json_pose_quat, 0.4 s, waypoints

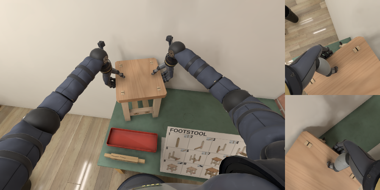R 643 -226 289, 24 67 -70, 9 -73 -68, 37, tips 16 24 124, 21 81 126, 4 71 125, -12 71 121, -27 77 109. L 663 -18 288, 11 -72 -69, -22 -69 69, 37, tips 15 -24 124, 22 -80 125, 4 -71 125, -12 -70 122, -28 -76 109. Base. Head -14 54. Camera 121 -17 843, 58 -14 -80, -24 -97 0
{"right": {"position": [0.643, -0.226, 0.289], "rotation": [0.366, -0.921, 0.003, -0.130], "gripper": 0.037, "thumb": [0.016, 0.024, 0.124], "index": [0.021, 0.081, 0.126], "middle": [0.004, 0.071, 0.125], "ring": [-0.012, 0.071, 0.121], "little": [-0.027, 0.077, 0.109]}, "left": {"position": [0.663, -0.018, 0.288], "rotation": [0.383, 0.915, -0.083, 0.093], "gripper": 0.037, "thumb": [0.015, -0.024, 0.124], "index": [0.022, -0.080, 0.125], "middle": [0.004, -0.071, 0.125], "ring": [-0.012, -0.070, 0.122], "little": [-0.028, -0.076, 0.109]}, "base": [0.000, 0.000, 0.000], "head": [-0.238, 0.935]}

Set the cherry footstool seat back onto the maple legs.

{"right": {"position": [0.642, -0.225, 0.285], "rotation": [0.357, -0.926, 0.005, -0.120], "gripper": 0.044, "thumb": [0.016, 0.019, 0.124], "index": [0.021, 0.085, 0.126], "middle": [0.004, 0.075, 0.125], "ring": [-0.012, 0.075, 0.121], "little": [-0.027, 0.081, 0.109]}, "left": {"position": [0.663, -0.019, 0.286], "rotation": [0.374, 0.919, -0.083, 0.092], "gripper": 0.044, "thumb": [0.015, -0.019, 0.124], "index": [0.022, -0.084, 0.125], "middle": [0.004, -0.075, 0.125], "ring": [-0.012, -0.074, 0.122], "little": [-0.027, -0.079, 0.109]}, "base": [0.000, 0.000, 0.001]}
